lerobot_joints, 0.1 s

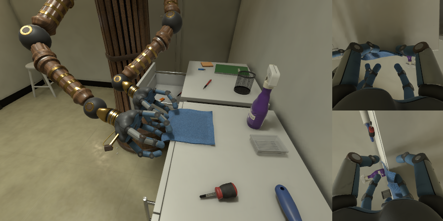R joints 65 57 -110 74 14 16 -81, 853 -299 805, 80 55 -25, -58 60 -55, 70, tips 0 -45 179, 46 0 179, 0 45 179, -45 0 179. L joints -24 61 -107 52 8 -96 66, 743 -196 805, 89 37 -28, -46 73 -51, 70, tips 0 44 179, 44 0 178, 0 -45 179, -44 0 179. Torso joints 352. Camera 1188 -504 1223, -67 45 -59, 56 83 -1
{"right_j1.pos": 64.6, "right_j2.pos": 57.2, "right_j3.pos": -110.3, "right_j4.pos": 74.3, "right_j5.pos": 13.5, "right_j6.pos": 15.6, "right_j7.pos": -81.4, "right_grip.pos": 36, "right_thumb_x.pos": 0.0, "right_thumb_y.pos": -44.8, "right_thumb_z.pos": 179.1, "right_index_x.pos": 45.6, "right_index_y.pos": 0.2, "right_index_z.pos": 179.4, "right_middle_x.pos": 0.0, "right_middle_y.pos": 45.0, "right_middle_z.pos": 179.3, "right_ring_x.pos": -44.9, "right_ring_y.pos": 0.0, "right_ring_z.pos": 179.2, "left_j1.pos": -24.0, "left_j2.pos": 61.1, "left_j3.pos": -107.1, "left_j4.pos": 52.2, "left_j5.pos": 7.5, "left_j6.pos": -96.3, "left_j7.pos": 65.9, "left_grip.pos": 36, "left_thumb_x.pos": 0.0, "left_thumb_y.pos": 44.4, "left_thumb_z.pos": 178.9, "left_index_x.pos": 44.5, "left_index_y.pos": 0.0, "left_index_z.pos": 178.4, "left_middle_x.pos": -0.2, "left_middle_y.pos": -44.8, "left_middle_z.pos": 178.7, "left_ring_x.pos": -44.4, "left_ring_y.pos": 0.0, "left_ring_z.pos": 178.6, "t1.pos": 352.1}

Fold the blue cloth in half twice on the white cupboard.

{"right_j1.pos": 65.1, "right_j2.pos": 57.8, "right_j3.pos": -110.5, "right_j4.pos": 75.4, "right_j5.pos": 13.5, "right_j6.pos": 15.2, "right_j7.pos": -81.0, "right_grip.pos": 36, "right_thumb_x.pos": 0.0, "right_thumb_y.pos": -44.1, "right_thumb_z.pos": 179.0, "right_index_x.pos": 45.3, "right_index_y.pos": 0.2, "right_index_z.pos": 179.3, "right_middle_x.pos": 0.0, "right_middle_y.pos": 44.6, "right_middle_z.pos": 179.2, "right_ring_x.pos": -45.0, "right_ring_y.pos": 0.0, "right_ring_z.pos": 179.1, "left_j1.pos": -23.5, "left_j2.pos": 61.4, "left_j3.pos": -107.0, "left_j4.pos": 53.2, "left_j5.pos": 7.5, "left_j6.pos": -97.1, "left_j7.pos": 65.6, "left_grip.pos": 36, "left_thumb_x.pos": 0.0, "left_thumb_y.pos": 44.3, "left_thumb_z.pos": 178.9, "left_index_x.pos": 44.6, "left_index_y.pos": 0.0, "left_index_z.pos": 178.4, "left_middle_x.pos": -0.3, "left_middle_y.pos": -45.0, "left_middle_z.pos": 178.6, "left_ring_x.pos": -44.5, "left_ring_y.pos": 0.0, "left_ring_z.pos": 178.5, "t1.pos": 352.0}
